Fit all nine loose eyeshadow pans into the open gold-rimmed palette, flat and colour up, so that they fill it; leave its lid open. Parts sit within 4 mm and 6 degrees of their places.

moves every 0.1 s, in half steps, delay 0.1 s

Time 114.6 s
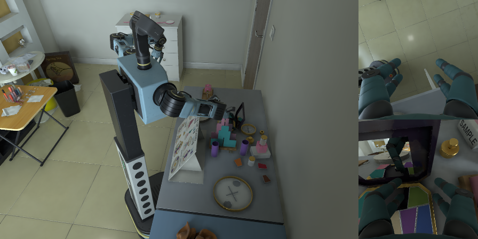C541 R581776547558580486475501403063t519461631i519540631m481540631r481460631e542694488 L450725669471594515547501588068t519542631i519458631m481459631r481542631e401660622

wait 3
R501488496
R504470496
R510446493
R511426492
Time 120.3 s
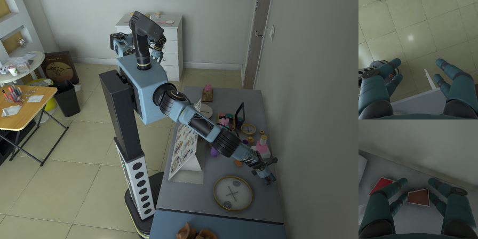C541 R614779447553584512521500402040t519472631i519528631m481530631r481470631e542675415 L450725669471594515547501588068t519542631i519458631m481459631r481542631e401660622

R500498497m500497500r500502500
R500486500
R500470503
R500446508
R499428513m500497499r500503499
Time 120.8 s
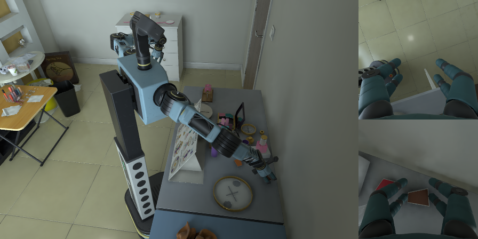C541 R614773448553584512521500402040t519472631i519528631m481530632r481470632e541672413 L451725668471594515547501588068t519542631i519458631m481459631r481542631e401660622

R497408517m500496499r500504499
R497396523
R494392540
R489396557r500504499
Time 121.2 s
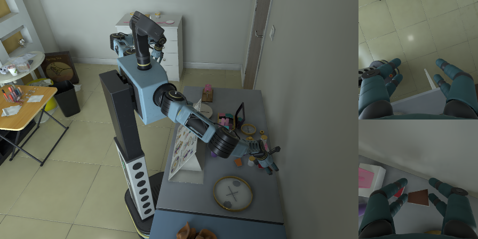C541 R614755454553584512521500402040t519472631i519528631m481529631r481470631e537666407 L450725668471594515547501588068t519542631i519458631m481459631r481542631e401660622

R483408579m500496499r500505499
R479422595
R475438608500496500500e531490525
R472452613501492501500e537496537
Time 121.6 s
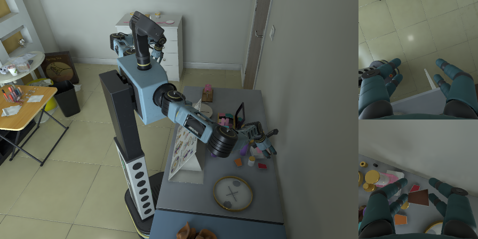C541 R611742468553584512522500402040t519472631i519528631m481529631r481470631e538664408 L450725668471594515547501588068t519542631i519458631m481459631r481542631e401660622

R470462615500484500500m500495499r500505500e541494541
R468472617500476500500
R466480619500468500500r500506500
R463486619501466501500m500495499r500506499
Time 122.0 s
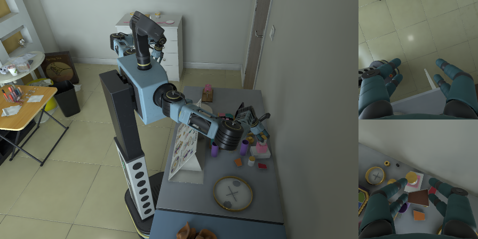C541 R605737490551584518535500406040t519472631i519528631m481529631r481470632e545663416 L450725669471594515547501588068t519542631i519458631m481459631r481542631e401660622

R462494617501462501500
R461500616501462499500
R458508616501460499500m500494499r500506499
R456514615500458500500
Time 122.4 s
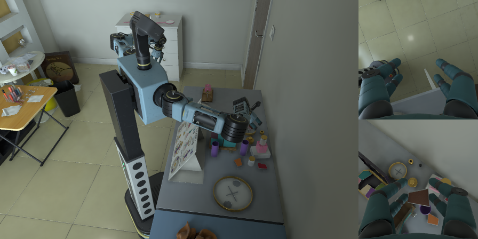C541 R598737512545584530556499417040t519472631i519528631m481530631r481471631e552665427 L450725669471594515547501588068t519542631i519458631m481459631r481542631e401660622

R455520613501456501500e531508576
R455526610501456501500e527510578
R453532609503456500500r500506498e523510579
R451538606501456499500m500493499
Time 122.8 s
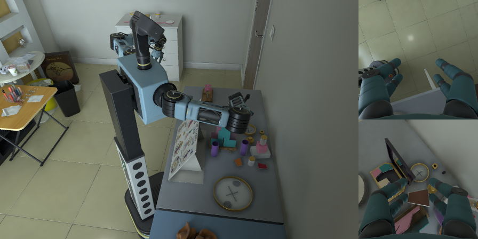C541 R590741533535584541576500435040t519472631i519528631m481530631r481471631e557667441 L450725669471594515547501588068t519542631i519458631m481459631r481542631e401660622

R449540605501456499500r500507498
R449544602501458499500
R451550600501458501500
R452554599501460501500
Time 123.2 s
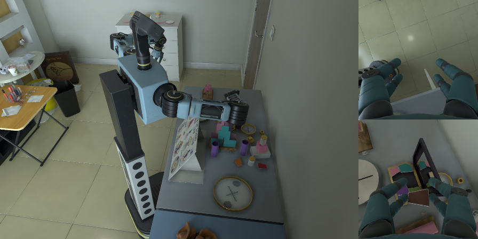C541 R580750553523584549591500458040t519472631i519528631m481529631r481471631e559671457 L450725669471594515547501588068t519542631i519458631m481459631r481542631e401660622

R453560595503462500500m500492499r500507499
R458566588501466499500
R468572569501470499500
R476574552501474499500
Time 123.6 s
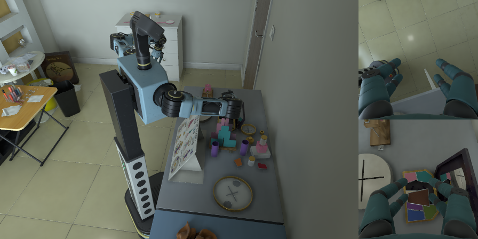C541 R572763571510584553598500481040t519472631i519528631m481529631r481471631e555679474 L450725669471594515547501588068t519542631i519458631m481459631r481542631e401660621

R484566533503480500500
R492554520503486500500
R497534506
Rm500492498r500508499
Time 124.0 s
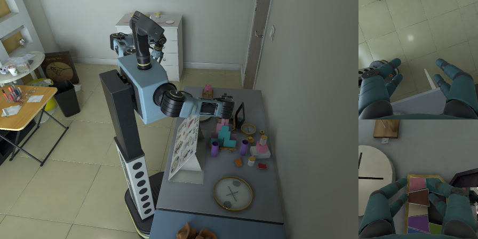C541 R570772575505584554599501490040t519472631i519528631m481529631r481471631e549687481 L450725669471594515547501588068t519542631i519458631m481459631r481542631e401660621

R500502497
hold
Rm500492499
hold
Rr500509499
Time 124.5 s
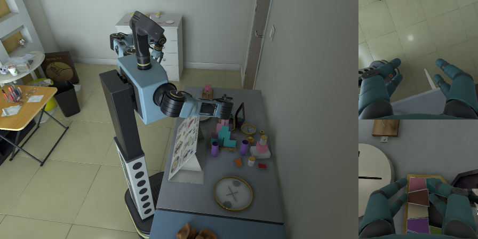C541 R570773575505584554599500489040t519472631i519528631m481529631r481471631e549688482 L450725669471594515547501588068t519542631i519458631m481459631r481542631e401660621

hold
R500498494m500491498
hold
Rr500509498
hold
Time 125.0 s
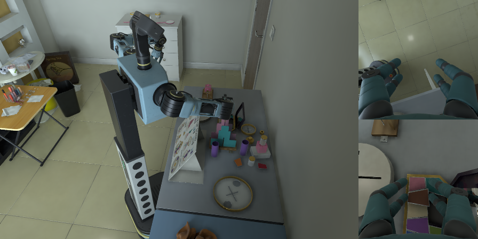C541 R570773575505584554599500489040t519472631i519528631m481529631r481471632e549688481 L450725669471594515547501588068t519542631i519458631m481459631r481542631e401660621

hold
R496502499500498500500
R493508499
R494512497
R496514496
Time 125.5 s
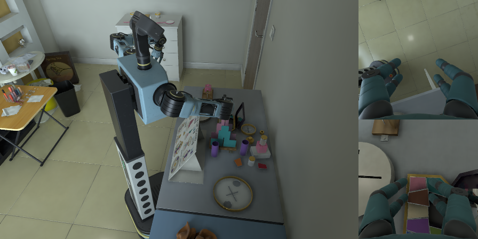C541 R570774575505584554600500490040t519472631i519528631m481529631r481471631e548689482 L450725669471594515547501588068t519542631i519458631m481459631r481542631e401660621

R499512496
R500508497r500510497
R500504497
R500504497500498500500
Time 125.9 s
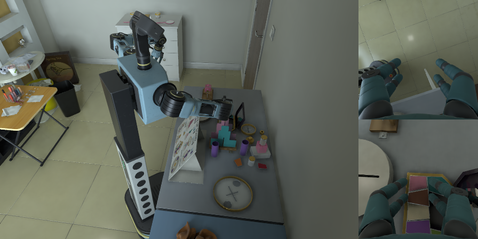C541 R570776575505584554600500490040t519472631i519528631m481529631r481471631e547690482 L450725669471594515547501588068t519542631i519458631m481459631r481542631e401660621

R499502496m500490498
hold
hold
Rr500510498
hold
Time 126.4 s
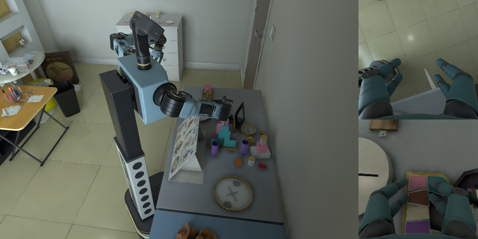C541 R570777575504584554600501491040t519472631i519528631m481529631r481471631e547690482 L450725669471594515547501588068t519542631i519458631m481459631r481542631e401660621

hold
R497498497500502500500
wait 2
Rr500510499
hold
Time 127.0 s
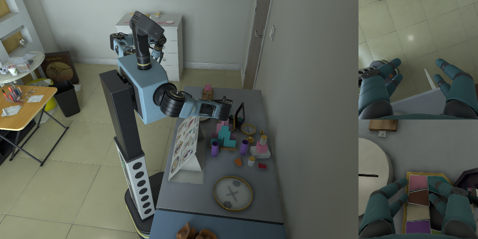C541 R570777575505584554600501490040t519472631i519528631m481529631r481471631e547690482 L450725669471594515547501588068t519542631i519458631m481459631r481542631e401660621

hold
Rm500489497
Rt500491500i500509500m500499499r500501499
Rm500500499r500499499
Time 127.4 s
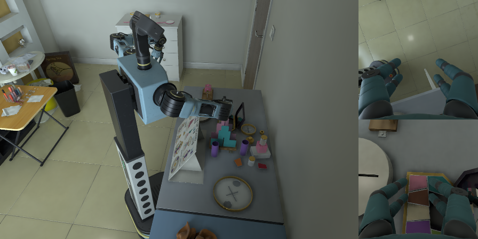C541 R570777575505584554600501490041t519471631i519528631m481529631r481471631e547690482 L450725669471594515547501588068t519542631i519458631m481459631r481542631e401660621

Rm500502499r500498499
Rm500503499r500497499
Rm500504500r500497500
Rm500505500r500495500
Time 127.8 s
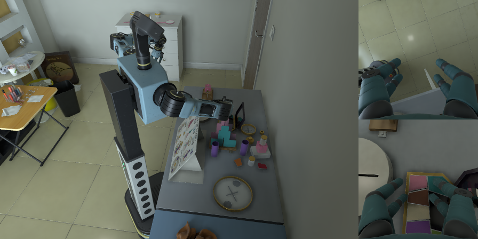C541 R570777575505584554600501490057t519463631i519537631m481532630r481468630e547690482 L450725669471594515547501588068t519542631i519458631m481459631r481542631e401660621

Rm500505501
Rr500496500
hold
hold
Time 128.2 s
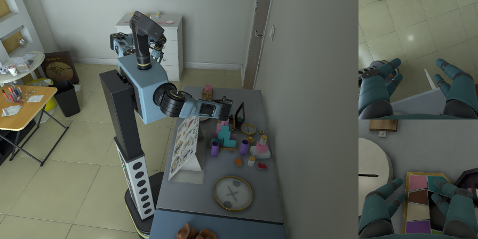C541 R570777575505584554600501490058t519463631i519537631m481537631r481463631e547690482 L450725669471594515547501588068t519542631i519458631m481459631r481542631e401660621

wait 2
R499490499
R499474499
R500454500
R501436501
